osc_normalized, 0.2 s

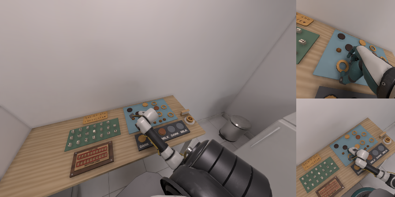R 449 -302 39, 12 21 -97, 87 -50 0, 34, tips 16 13 110, 16 80 111, 6 43 74, -10 41 66, -21 39 60. Base. Camera 61 -59 661, 58 -49 -65, -64 -77 1

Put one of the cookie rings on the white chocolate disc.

[0.003, -0.001, -0.103, 0.000, 0.000, 0.000, 0.20, -0.006, -0.018, 0.031, -0.005, 0.022, 0.030, 0.000, 0.000, 0.000, 0.000, 0.000, 0.000, 0.000, 0.000, 0.000, 0.000, 0.000, 0.000]
